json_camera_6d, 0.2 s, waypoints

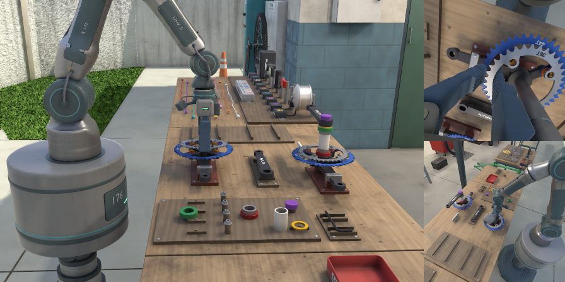R -22 21 1322, 0 98 18, -6 -18 98, 17. Base. Camera 513, 0 -95 -32
{"arm": {"position": [-0.022, 0.021, 1.322], "rotation": [-0.998, 0.013, -0.061, -0.062, -0.183, 0.981], "gripper": 0.017}, "base": [0.000, 0.000, 0.000]}

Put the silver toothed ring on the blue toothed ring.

{"arm": {"position": [-0.022, 0.023, 1.323], "rotation": [-0.998, 0.013, -0.061, -0.062, -0.184, 0.981], "gripper": 0.008}, "base": [0.000, 0.000, 0.000]}
